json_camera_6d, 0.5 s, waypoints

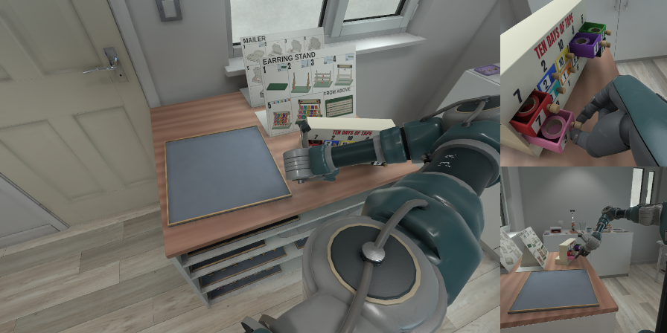R 228 -10 731, 3 4 100, 100 2 -3, 1, tips 16 35 125, 16 58 126, 7 45 63, -10 43 56, -22 42 51. Base. Head -50 48. Camera 1421, 0 -67 -74
{"arm": {"position": [0.228, -0.010, 0.731], "rotation": [0.025, -0.999, 0.034, 0.999, 0.024, -0.031], "gripper": 0.001, "thumb": [0.016, 0.035, 0.125], "index": [0.016, 0.058, 0.126], "middle": [0.007, 0.045, 0.063], "ring": [-0.010, 0.043, 0.056], "little": [-0.022, 0.042, 0.051]}, "base": [0.000, 0.000, 0.000], "head": [-0.872, 0.833]}

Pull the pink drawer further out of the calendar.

{"arm": {"position": [0.229, -0.009, 0.730], "rotation": [0.026, -0.999, 0.035, 0.999, 0.025, -0.031], "gripper": 0.014, "thumb": [0.015, 0.027, 0.125], "index": [0.015, 0.066, 0.126], "middle": [0.007, 0.045, 0.067], "ring": [-0.010, 0.042, 0.060], "little": [-0.021, 0.040, 0.054]}, "base": [0.000, 0.000, 0.000], "head": [-0.872, 0.833]}
